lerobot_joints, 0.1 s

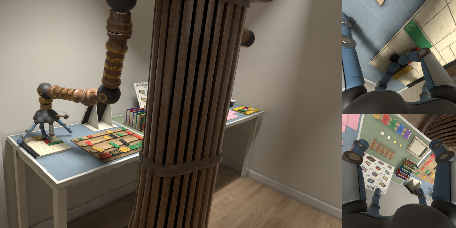R joints 78 77 -90 124 79 -97 -45, 534 -402 1246, 0 0 -100, 0 100 0, 195, tips 0 -110 179, 109 0 179, 0 109 179, -109 0 179. L joints -24 16 60 79 -13 -87 -20, 575 435 817, 0 0 -100, -97 -24 0, 4, tips 0 12 162, 142 0 161, 0 -12 162, -143 0 161. Torso joints 610. Base. Camera -937 681 1470, 77 -56 -29, -56 -82 11
{"right_j1.pos": 78.3, "right_j2.pos": 77.3, "right_j3.pos": -90.1, "right_j4.pos": 123.6, "right_j5.pos": 79.2, "right_j6.pos": -96.9, "right_j7.pos": -45.4, "right_grip.pos": 100, "right_thumb_x.pos": 0.0, "right_thumb_y.pos": -109.6, "right_thumb_z.pos": 178.9, "right_index_x.pos": 109.4, "right_index_y.pos": 0.0, "right_index_z.pos": 179.0, "right_middle_x.pos": 0.0, "right_middle_y.pos": 109.4, "right_middle_z.pos": 179.0, "right_ring_x.pos": -109.4, "right_ring_y.pos": 0.0, "right_ring_z.pos": 179.0, "left_j1.pos": -24.0, "left_j2.pos": 15.9, "left_j3.pos": 59.7, "left_j4.pos": 78.6, "left_j5.pos": -13.3, "left_j6.pos": -86.6, "left_j7.pos": -20.0, "left_grip.pos": 2, "left_thumb_x.pos": 0.0, "left_thumb_y.pos": 11.7, "left_thumb_z.pos": 161.9, "left_index_x.pos": 142.2, "left_index_y.pos": 0.0, "left_index_z.pos": 161.0, "left_middle_x.pos": 0.0, "left_middle_y.pos": -12.2, "left_middle_z.pos": 161.7, "left_ring_x.pos": -142.7, "left_ring_y.pos": 0.0, "left_ring_z.pos": 160.6, "t1.pos": 610.0, "forward.pos": 0.0, "left.pos": 0.0, "turn_left.pos": 0.0}

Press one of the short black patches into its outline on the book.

{"right_j1.pos": 78.5, "right_j2.pos": 77.3, "right_j3.pos": -90.1, "right_j4.pos": 123.7, "right_j5.pos": 79.3, "right_j6.pos": -96.9, "right_j7.pos": -45.4, "right_grip.pos": 100, "right_thumb_x.pos": 0.0, "right_thumb_y.pos": -109.6, "right_thumb_z.pos": 178.9, "right_index_x.pos": 109.4, "right_index_y.pos": 0.0, "right_index_z.pos": 179.0, "right_middle_x.pos": 0.0, "right_middle_y.pos": 109.4, "right_middle_z.pos": 179.0, "right_ring_x.pos": -109.4, "right_ring_y.pos": 0.0, "right_ring_z.pos": 179.0, "left_j1.pos": -28.9, "left_j2.pos": 11.5, "left_j3.pos": 60.2, "left_j4.pos": 84.2, "left_j5.pos": -9.5, "left_j6.pos": -89.7, "left_j7.pos": -16.8, "left_grip.pos": 17, "left_thumb_x.pos": 0.0, "left_thumb_y.pos": 29.2, "left_thumb_z.pos": 165.0, "left_index_x.pos": 145.1, "left_index_y.pos": 0.0, "left_index_z.pos": 158.0, "left_middle_x.pos": 0.0, "left_middle_y.pos": -31.5, "left_middle_z.pos": 165.3, "left_ring_x.pos": -145.7, "left_ring_y.pos": 0.0, "left_ring_z.pos": 157.6, "t1.pos": 609.9, "forward.pos": 0.1, "left.pos": -0.1, "turn_left.pos": 0.0}
